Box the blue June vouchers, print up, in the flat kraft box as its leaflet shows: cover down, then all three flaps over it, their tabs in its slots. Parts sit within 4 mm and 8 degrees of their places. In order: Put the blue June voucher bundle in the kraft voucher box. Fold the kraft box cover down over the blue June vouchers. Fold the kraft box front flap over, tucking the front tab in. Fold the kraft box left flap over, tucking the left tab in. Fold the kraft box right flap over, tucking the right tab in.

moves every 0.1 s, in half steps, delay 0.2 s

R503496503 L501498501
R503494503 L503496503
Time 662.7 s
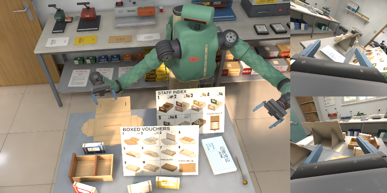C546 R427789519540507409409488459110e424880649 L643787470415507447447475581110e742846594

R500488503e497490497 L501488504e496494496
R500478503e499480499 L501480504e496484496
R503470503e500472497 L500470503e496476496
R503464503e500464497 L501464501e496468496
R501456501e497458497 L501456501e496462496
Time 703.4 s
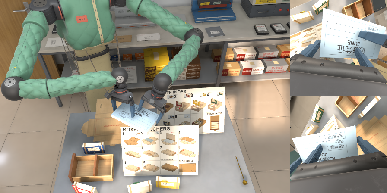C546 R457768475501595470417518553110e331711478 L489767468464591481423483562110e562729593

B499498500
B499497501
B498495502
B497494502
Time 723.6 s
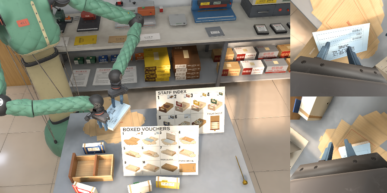C546 R418831499505599485421513560036e292749486 L436830550498596472427479435054e470747683

R519502468508536500500 L476502550510464504500
R518504466508536500500 L478502552510464504500
R520502466508536500500 L476502553510464504500
R519506468508536500500 L478502552510464504500
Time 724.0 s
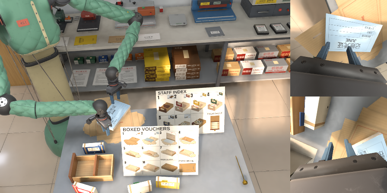C546 R422832492502600491440508580036e297752490 L432831560500598479448482416054e469748689

R518510469508536500500 L476506553510464504500e495502515
R515518475507534499500 L478514549510464504500
R512528480507536499500 L481522543510464504500
R506534492508536500500 L487534529510464504500
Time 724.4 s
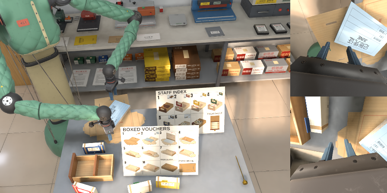C546 R427834485499600498464502593036e302753493 L427833572502599486473487405054e467748695

R500536497507532502500 L491544517510468504500
R499538499504522499500 L493548507506478503500
R499536501501514499500 L497542503503488500500
R496524501 L499528501
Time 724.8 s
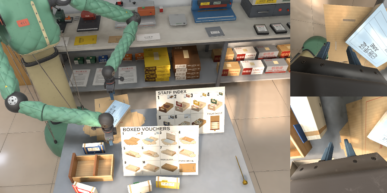C546 R429841482499600504489496599036e307757498 L425840578501600493500493400054e464752697

R499514501 L497518500
R497510500 L499514499
R497512500 L499512499
R497514500
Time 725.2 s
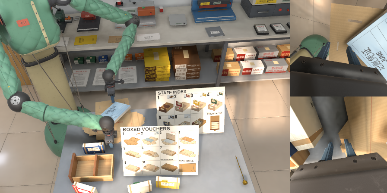C546 R429847482500600505495495600036e308759501 L424847579501600494505494400053e462756696

hold
hold
hold
L497498497
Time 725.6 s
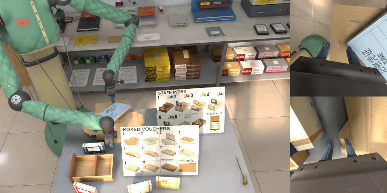C546 R429847482499600506495494600037e309759501 L424848579501600494505494400053e462756696

L497494497
L497490497
L497488497
L497488497
